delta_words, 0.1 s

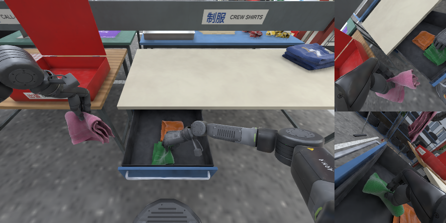R 5 648 311, -21 98 0, -98 -21 0, 4, tips 16 32 124, 22 51 126, 4 51 126, -12 43 120, -28 49 110. L -298 363 307, -4 97 -24, -16 -24 -96, 4, tips 11 -31 125, 22 -50 126, 3 -51 127, -13 -49 123, -27 -49 109. Base. Head 0 45. Camera 1360, 0 75 66, 100 0 0

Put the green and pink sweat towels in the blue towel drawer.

R right 8 down 6 tipright 1 close 4t505546474i495472484m501484491r500499499l500500500 L right 0 tipaway 0 close 4t511450472i496526486m503517490r500502499l500500500 B500500500
